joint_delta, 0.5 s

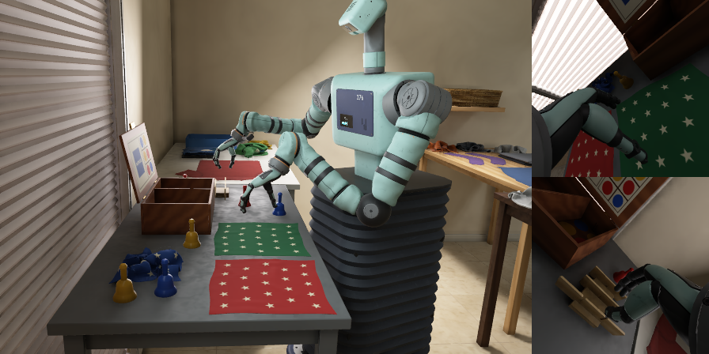R joints -21 55 23 122 66 -80 53, 342 -492 121, -1 0 -100, 94 -33 -1, 29, tips 12 19 104, 18 60 105, 3 60 105. L joints 26 1 -41 114 31 -128 89, 405 -2 106, -1 1 -100, -100 0 1, 81, tips 13 10 103, 18 -89 104, 3 -89 105. Torso joints 252. Base. Camera 874 1062 478, -40 -88 -24, -91 41 3

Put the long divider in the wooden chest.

R436570533529506571539499t500500500i500500500m500499499 L504479509540494456497500 T462 B500500500
